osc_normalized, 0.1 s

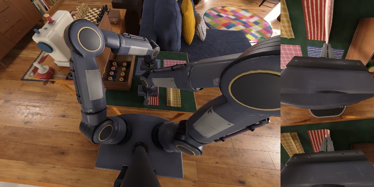R 276 -12 92, 0 0 -100, -2 100 0, 2. L 458 -6 92, 0 1 -100, -1 100 1, 2. Base. Head 6 64. Camera 34 7 655, 43 4 -90, 10 -99 0

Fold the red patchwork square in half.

[0.001, -0.060, -0.026, 0.000, 0.000, 0.000, 0.95, -0.001, -0.061, -0.026, 0.000, 0.000, 0.000, 0.95, 0.000, 0.000, 0.000, 0.000, 0.000]
